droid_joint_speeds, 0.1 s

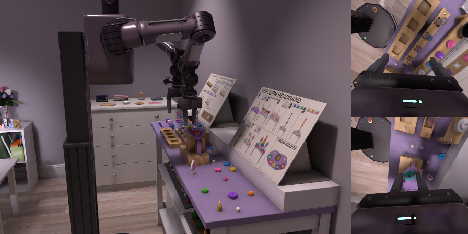R joints 99 8 -119 101 -61 3 -106, 395 3 159, 0 0 -100, 95 31 0, 34. L joints 105 52 -125 121 -66 -3 96, 384 219 181, -1 0 -100, 86 51 -1, 110. Torso joints 843. Base. Camera 57 -1337 514, 19 95 -23, 98 -20 -1

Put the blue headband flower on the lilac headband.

[0.23, 0.16, 0.30, 0.17, -0.27, 0.25, 0.45, 0.64, 0.00, 0.00, 0.00, 0.00, 0.00, 0.00, 0.00, 0.00, 0.000, 0.000, 0.000, 0.00]
